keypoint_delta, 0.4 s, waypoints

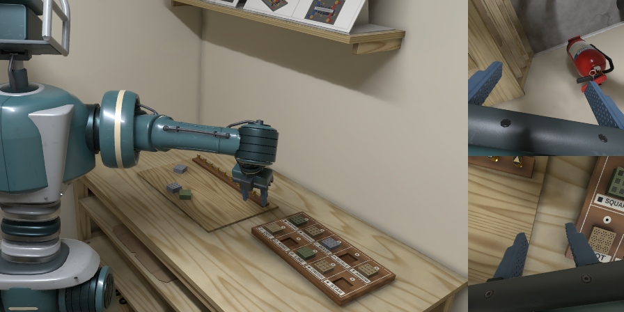R 102 718 1300, 15 94 29, 89 0 -45, 51. L -622 315 1311, 0 100 0, -100 0 -7, 110. Base. Camera 1688, 2 41 91, 100 -5 0

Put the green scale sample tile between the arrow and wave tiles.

R385510569472496498486496539 L500500500 B500500500
